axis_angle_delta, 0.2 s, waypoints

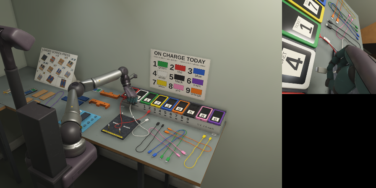R 615 -28 889, -12 10 -99, -31 -95 -6, 0, tips 14 41 107, 19 52 109, 7 45 62, -10 44 56, -22 42 51. Base. Camera -621 -797 1802, 76 42 -49, 49 -87 0

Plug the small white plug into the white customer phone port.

position: 0.2 0.0 0.1; rotation: 0.80 0.59 0.13 0.2; thumb: 0.7 2.0 -1.5; index: 0.5 -2.0 -1.6; ring: 0.0 0.0 0.0; little: 0.0 0.0 0.0
base: 0.0 0.0 0.0
